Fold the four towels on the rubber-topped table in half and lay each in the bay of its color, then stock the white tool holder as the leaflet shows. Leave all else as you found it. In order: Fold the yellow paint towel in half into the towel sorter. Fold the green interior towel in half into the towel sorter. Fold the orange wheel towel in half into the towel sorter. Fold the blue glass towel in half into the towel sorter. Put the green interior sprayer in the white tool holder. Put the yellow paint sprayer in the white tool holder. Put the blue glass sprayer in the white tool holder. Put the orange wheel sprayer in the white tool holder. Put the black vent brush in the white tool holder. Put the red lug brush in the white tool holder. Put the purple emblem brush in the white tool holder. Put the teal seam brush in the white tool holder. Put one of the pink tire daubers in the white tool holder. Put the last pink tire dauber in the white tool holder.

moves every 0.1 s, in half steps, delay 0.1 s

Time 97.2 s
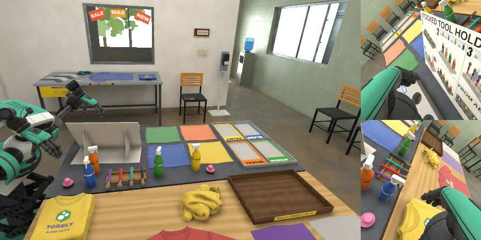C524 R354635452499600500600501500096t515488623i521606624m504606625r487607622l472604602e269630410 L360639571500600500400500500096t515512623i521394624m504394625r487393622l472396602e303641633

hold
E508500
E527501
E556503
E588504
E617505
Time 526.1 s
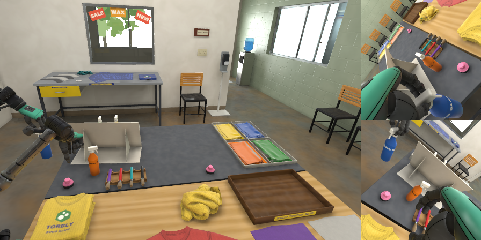C524 R388627438494600503480496598044t515517624i524576626m506577625r490540566l479539560e349622360 L318629499501599514400501501012t516465623i522438625m506438624r490457556l478458551e234605548

R492506561499492502500 L467496538500506500500t502473488e441506508
R494506562498494503500 L469496542500506500500e443506504
R494508565498494503500 L469496545499506502500
R493508567499492502500 L469496549499504502500
R492508566499492502500 L469496553500504500500
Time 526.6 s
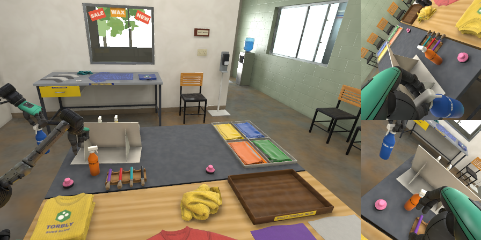C524 R387628455491600501473497596044t515517624i524576626m506577625r490540566l479539560e354622376 L310629510502599513400501507012t515465623i522438625m506438624r490457556l478458551e218607551

R492510566499494502500 L468496555500506500500
R493512564499494502500 L468496558500506500500
R494512562497494501500 L471496557500506500500
R493512560497494501500 L471496557500506500500
R493512557499496502500e494484551 L474496557500506500500
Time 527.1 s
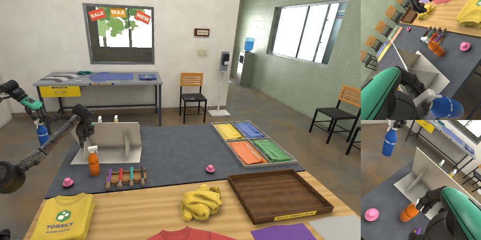C524 R386631472489599498467499594044t515517624i524576626m506577625r490540566l479539560e355620393 L302628526503599513401501512012t515465623i522438625m506438624r490457556l478458551e203610550

R492514554499496502500 L474498552
R493512548499496502500 L476496549500504500500
R494514543 L478496545500504500500
R495514537500498500500 L482496543500504500500
R498516534 L485498535
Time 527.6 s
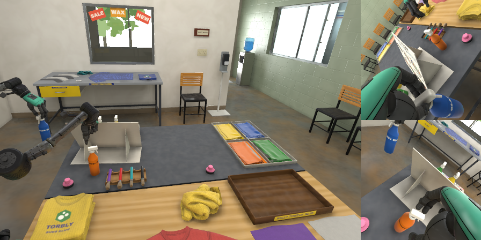C524 R384635486487599496464499593044t515517624i524576626m506577625r490540566l479539560e352617406 L296628540504599513401502517012t515465623i522438625m506438624r490457556l478458551e194611547

R497516531500498500500 L487498528502502501500
R495518530 L491496518
R495520530 L495496511500502500500
R497522527
R497522524500498500500
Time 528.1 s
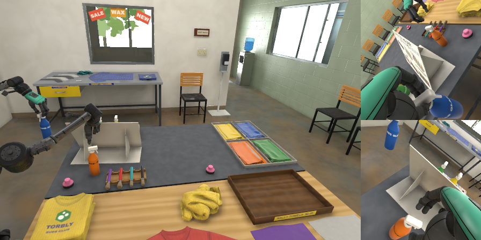C524 R384641495487599495463500593044t515517624i524576626m506577625r490540566l479539560e350615415 L294628546504599513402501519012t515465623i522438625m506438624r490457556l478458551e191612546

R496520521 L498498499
R497516517
R497512512
R499508509
hold
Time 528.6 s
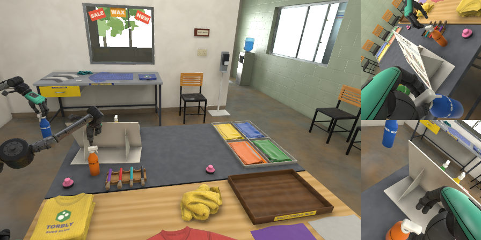C524 R383646500487599495462500592044t515517624i524576626m506577625r490540566l479539560e347615421 L294628547504599513402501519012t515465623i522438625m506438624r490457556l478458551e191612546

hold
hold
R499502497m500499500
R499506497t500501500i500498500
R499510497500498500500i500499500m500499500
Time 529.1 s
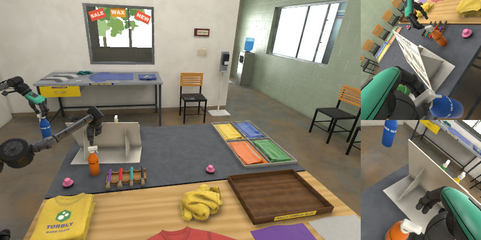C524 R383646500487599495462500592044t515517624i524576626m506576625r490540566l479539560e347615422 L294628547504599513402501519012t515465623i522438625m506438624r490457556l478458551e191612546

R499512497i500498500
R499514497t500501500m500499500
R501516498t500502500m500498500
R500516500t500505499i499497499m500497499r500500499
R498514499t500502500i500499500m500498500r500500499
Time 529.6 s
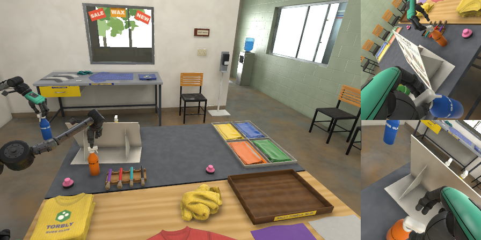C524 R383650499487599495461500592040t515519624i524574626m506574625r490540566l479539560e347617421 L294628547504599513402501519012t515465623i522438625m506438624r490457556l478458551e191612546

R498514499t500504499i500497499m500498499l500500499 Lt501473488
R500516500t500500501i500499500m500499500r500500501l500501500
R500516500t500504500i500497500m500498500r499500500
R500514500t500500501i500500501r500500501
R501512498
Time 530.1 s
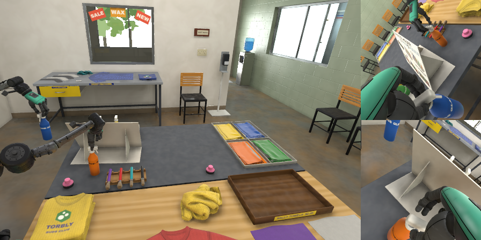C524 R383655499487599495461500592032t515524624i524570625m506571625r490540566l479539560e347620420 L294628547504599513402501519012t514465623i522438625m506438624r490457556l478458551e191612546

R498510499t500500499i500499500m500501500
R498508499t500500499i500499499m500500501
R500506500
Rm500499500
hold
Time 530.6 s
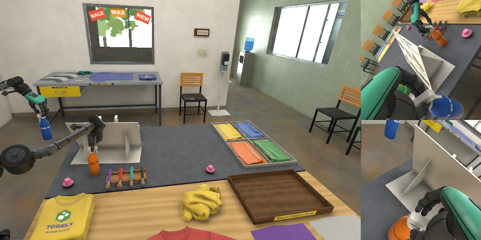C524 R383657499487599495461500592032t515523624i524570625m506571626r490540566l479540560e347621420 L294628546504599513402501519012t514465623i522438625m506438624r490457556l478458551e191612546

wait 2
Rt501507499i499497500m500496499r500500499l500500499
Rt500501500i500499500m500498500l500499500
Rt500504500i500499500m500497500
Rt501515496i499493498m500492497r500500498l500500498
Rt500501500i500499500m500499500r500500501l501500500 Lt503474488i499515494
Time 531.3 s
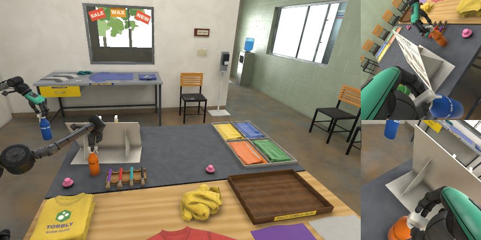C524 R383657499487599495461500592025t515527624i524568625m506567625r490540566l479539560e347621420 L294628547504599513402501519012t514465623i522438625m506438624r490457556l478458551e191612546

Rt500506499i500496500m500496499r500500499l501501499
Rt501515495i499492498m499491497r500500497l500501498
Rt503527489i498486495m499486494r500500497l500500497
Rt502521492i499490497m500489496r500500497l500500498
Rt503523490i499489496m500488495r500500497l501501498
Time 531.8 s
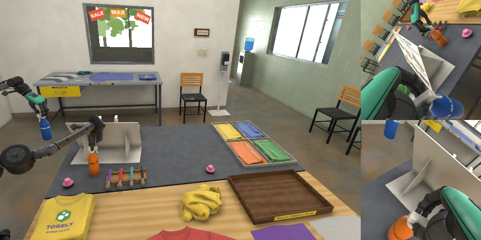C524 R383657499487599495461500592012t516535622i523563624m506562624r490540562l479540556e347621420 L294628547504599513402501519012t515465623i524439625m506438624r490457556l478458551e191612546

Rl501501498
Rt502526489i498486496m499485494r500500497l500501498
Rl500500498
Rr500501497l500500498
hold
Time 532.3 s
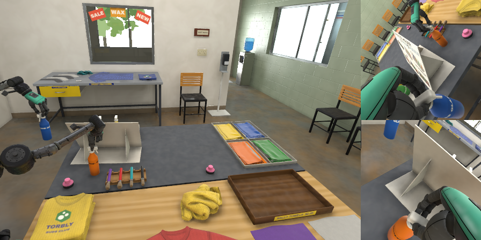C524 R383657499487599495461500592012t516535623i523562625m506562624r490540559l479541553e347621420 L294628546504599513402501519012t515465623i524439625m506438624r490457556l478458551e191612546

Rl500501498
Rr499501499
Lt504473489
hold
Rt502527488r500502499
hold
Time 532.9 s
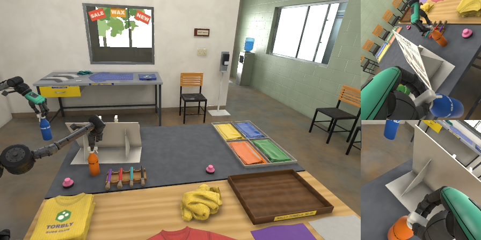C524 R383657499487599495461500592012t516535623i523562625m506561624r490542556l478542551e347621420 L294628547504599513402501519012t515466623i524439625m506438624r490457556l478458551e191612546

hold
R498496499
R498492499
R498486499
R497480498
R497476498
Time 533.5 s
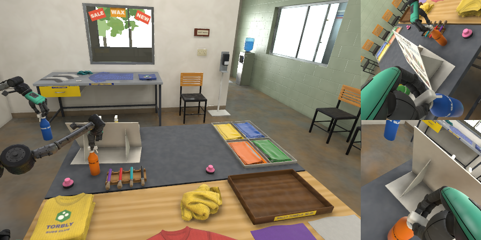C524 R383655499487599495461500592012t516535623i522562625m506562624r490543556l478542551e347621420 L294628547504599513402501519012t515466623i524439625m506438624r490457556l478458551e191612546

R497472498
R496472500
R496472500
R497476498
R497480498
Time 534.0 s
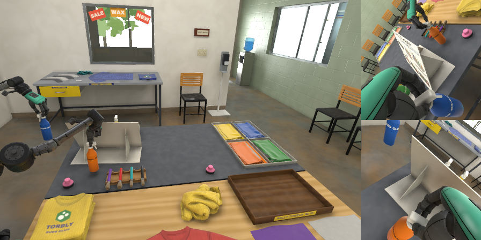C524 R382649499487599495461500592012t516535623i522562625m506562624r490543556l478542551e347619420 L294628547504599513402501519012t515466623i524439625m506438624r490457556l478458551e191612546

R497484498
R498488499
R498492499
hold
hold
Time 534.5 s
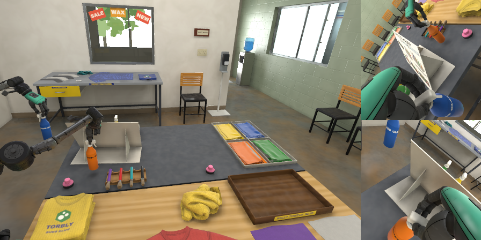C524 R382646499487599495461500592012t516535623i522562625m506562624r490543556l478542551e347617420 L294628547504599513402501519012t515466623i524439625m506438624r490457556l478458551e191612546

hold
R499494497500502500500
R499492494500504500500 Lt504472487
R496488491500508500500
R496486488500512500500e516506467
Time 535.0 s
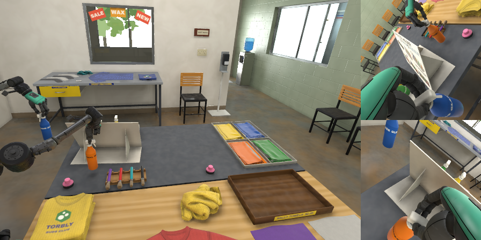C524 R382646499487599495463500593012t516535623i522562625m506562624r490543556l478542551e348618419 L294628547504599513402501519012t515465623i524439625m506438624r490457556l478458551e191612546

R494482484500516500500t501526489m499485493
R493480481502520501500
R492478479502522501500
R491476477502522501500
R492476476501524503500
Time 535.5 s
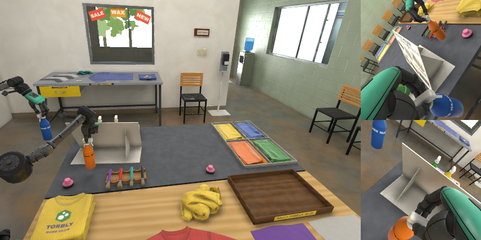C524 R380641494486599498479499598012t515535623i522562625m506561624r490543556l478542551e352621408 L294628547504599513402501519012t515465623i524439625m506438624r490457556l478458551e191612546

R492476476501526503500
R493478474499526502500
R494480475500526500500
R494482475500524500500
R496486476502524501500
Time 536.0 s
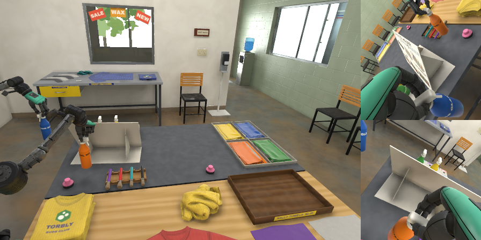C524 R378636488485599501503499600012t515535623i522562625m506561624r490543556l478542551e354623396 L294628547504599513402501519012t515465623i524439625m506438624r490457556l478458551e191612546

R496488476502524501500
R497490475500524500500
R497490472500526500500
R497492467500528500500e501496458
R498492466500528500500e500492455
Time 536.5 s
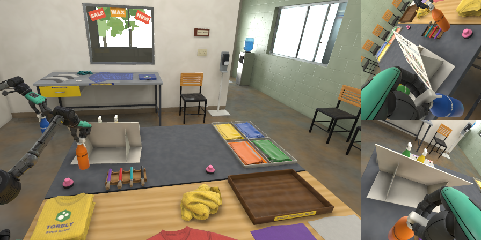C524 R377634482486599506527498596012t515535623i522562625m506561624r490543556l478542551e354624385 L294628547504599513402501519012t515465623i524439625m506438624r490457556l478458551e191612546

R498490466500530500500
R497490463500532500500
R498490461500534500500
R498492461500534500500
R498492461500532500500
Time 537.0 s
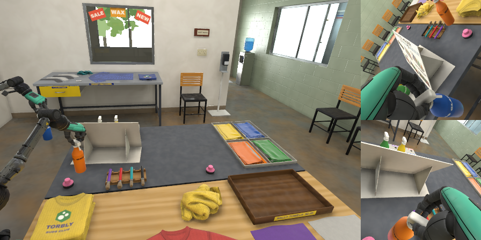C524 R376632472489599510555498584012t515535623i522562625m506561624r490543556l478542551e353623374 L294628547504599513402501519012t515465623i524439625m506438624r490457556l478458551e191612546

R496492462499532502500
R497492463499532502500
R499492464500530500500
R499494464500530500500
R498496466500528500500
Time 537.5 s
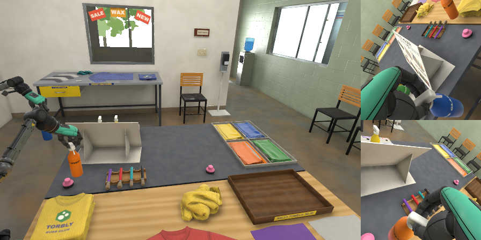C524 R376631462491599513577498564012t515535623i522562625m506561624r490543556l478542551e351621365 L294628547504599513402501519012t515465623i524439625m506438624r490457556l478458551e191612546

R498494470500526500500
R498494473498522499500
R499494476500520500500
R499496478500516500500
R499496483499514502500
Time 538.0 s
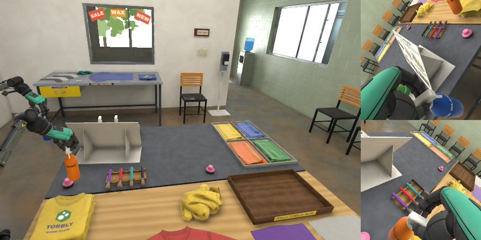C524 R375630455495599514589498545012t515535623i522562625m506561624r490543556l478542551e349620360 L294628547504599513402501519012t515465623i524439625m506438624r490457556l478458551e191612546

R498496489499510502500
R497496493
R498498496498502499500
hold
hold
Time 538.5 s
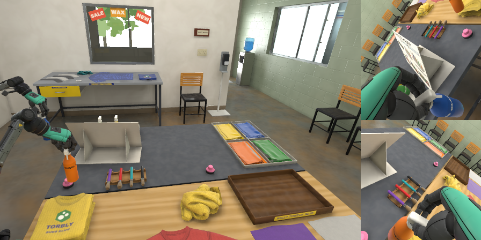C524 R375630453495599514592499540012t515535623i522562625m506561624r490543556l478542551e349619359 L294628547504599513402501519012t515465623i524439625m506438624r490457556l478458551e191612546

hold
B500502499
R500496500 B498509495
B496518490
R493494503501500498500 B495528486
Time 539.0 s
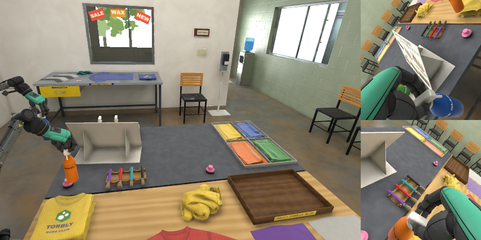C524 R374630452495599514592499539012t515535623i522562625m506561624r490543556l478542551e347619360 L294628547503599513402501520012t516465623i524439625m506438624r490457556l478458551e191612548

B494536482
B492542478
Lt505472487i497516494m499513494 B491547476
B491550475
B492550474
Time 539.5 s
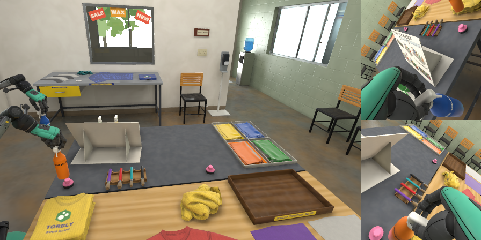C524 R360630458497599514595498531012t515535623i522562625m506561624r490543556l478542551e328619366 L287628559505599513404501527012t516465623i523438625m506438624r490457556l478458551e185612565

B492548475
B492544477
B493538480
B494531484
B495523488
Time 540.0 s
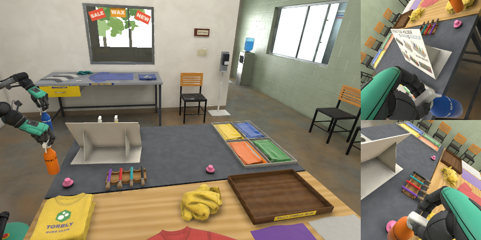C524 R345630465498599514597498523012t515535623i522562625m506561624r490543556l478542551e305619376 L281628572506599512406501535012t517465623i523438625m505438624r490457556l478458551e180612587

B497513493
B499505497
Lt503473488m500512495 B500505498
B501511495
Rt500526488i499487495 B501518492
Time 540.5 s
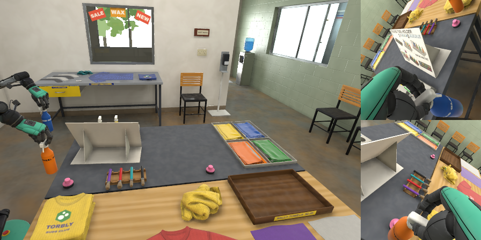C524 R342630466498599515598499521012t515535623i522562625m506561624r490543556l478542551e298619380 L281628574506599512407501537012t517465623i523438625m506438624r490457556l478458551e179612594

B500524490
B500530487
B501535484
Lt502473487 B501540481
B501544479
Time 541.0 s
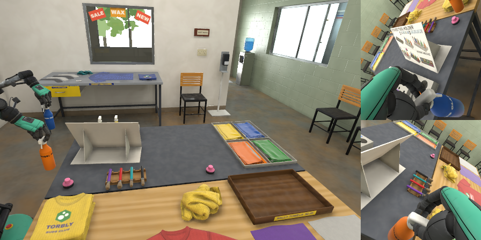C524 R335630475499599515599498516012t514535623i523562625m506562625r490543556l478542551e289619389 L279628585507599512409501542012t517465623i523438625m506438625r490457556l478458551e179612608

B501549477
B502553476
B502557474
Rt503526489i499488496m499484492 B502559473
B502561472
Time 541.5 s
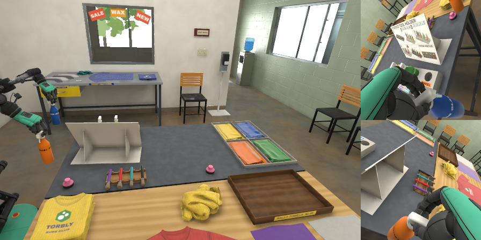C524 R325630489501599515600498507012t514535623i523562625m506562625r490543556l478542551e271619407 L279628604508599511413501550012t516465623i523438625m506438625r490457556l478458551e182612635

B502562472
B502563471
B502563471
B502562471
B502561472
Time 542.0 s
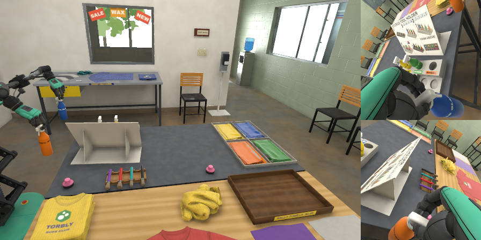C524 R314630507502599515600498496012t514535623i523562625m504562624r490543556l478542551e252619431 L281628627509599510419501559012t516465623i523438625m506438625r490457556l478458551e188612668

B502559473
Lt501473488 B501556474
B501552476
B501549478
B501545480
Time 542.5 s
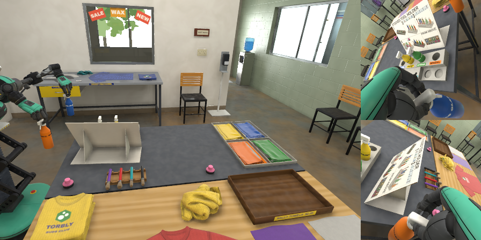C524 R307630525504599514599498487012t514535623i523562625m504562624r490543556l478542551e237619456 L285628647510599509425501567012t515465623i523438625m506438625r490457556l478458551e196612697

B501540482
B501534484
B501529486
B500523489
B500517492
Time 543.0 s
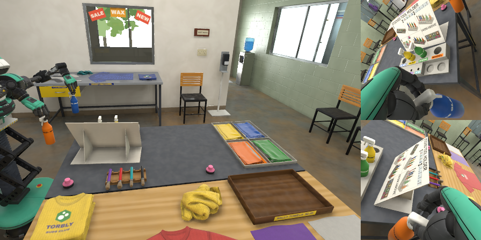C524 R303630536504599514598498481012t514535623i523562625m504562624r490543556l478542551e228619472 L289628660510599508430501571012t515465623i523438625m506438625r490457556l478458551e204612716

B500510495
B500505498
B500503498
B499507494
B499513490
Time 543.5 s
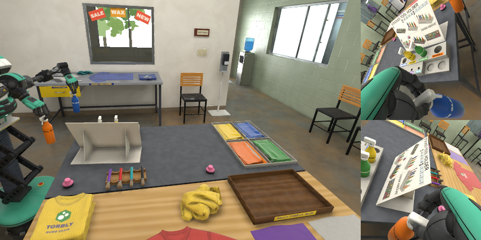C524 R302630538505599514598498479012t514535623i523562625m504562624r490543556l478542551e226619477 L290628661510599509431501572012t515465623i523438625m506438625r490457556l478458551e206612721

B498519486
B498523482
B497528477
B497533473
B497538470
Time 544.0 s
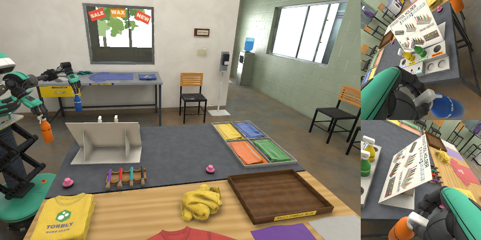C524 R296630542505599514596499472012t514534623i524562625m504562624r490543556l478542551e218619485 L293628666511599508436501577012t515465623i523438625m506438625r490457556l478458551e212612730

B497542467
Lt503473488m499514494 B496546464
B496550461
B496553459
B496555457
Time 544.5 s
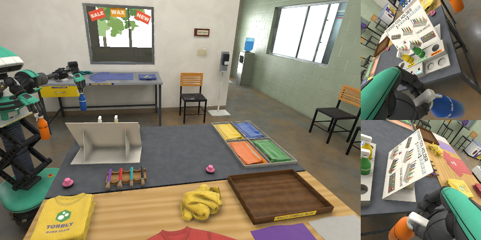C524 R287630551507599513592498460012t514534623i524562625m504562624r490543556l478542551e202619504 L300628674512599506447501585012t515465623i523438625m505438625r490457556l478458551e228612748

B496556455
B496558454
Rt503526488i498487495m501484492 B496559454
B496560453
B496560453
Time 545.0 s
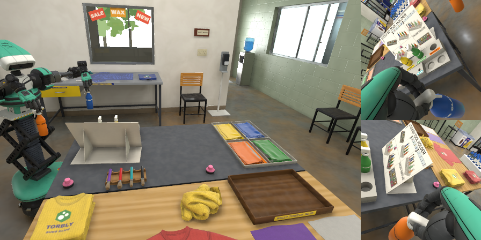C524 R277630564509599511583498445012t515534623i523562625m506562624r490543556l478542551e185619532 L311628683513599504462501593012t515465623i523438625m505438625r490457556l478458551e252612768

B496559454
B496557455
B497556456
B497554457
B496551459
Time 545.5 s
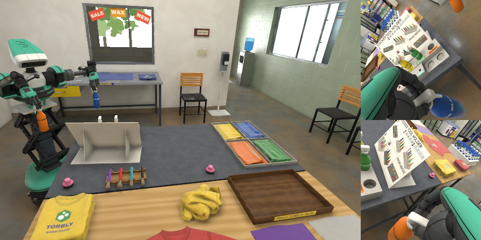C524 R269630579511599510573498431012t515534623i523561625m507562624r490543556l478542551e173619563 L323628690513599502478501598012t515465623i523438625m505438625r490457556l478458551e280612783

B496548462
B496544466
B497540469
Rt504526488 B497536471
B497532475
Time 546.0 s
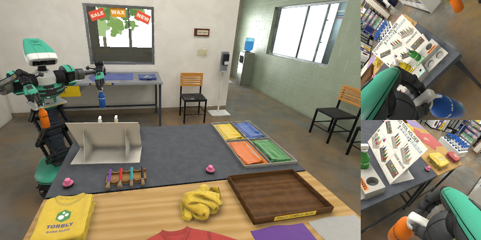C524 R265630591512599508563498422012t515534623i523561625m507562624r490543556l478542551e168619589 L334628694513599500492501600012t515465623i523438625m505438625r490457556l478458551e304612792

B497527479
B498521483
B499516487
B499511492
B499505496
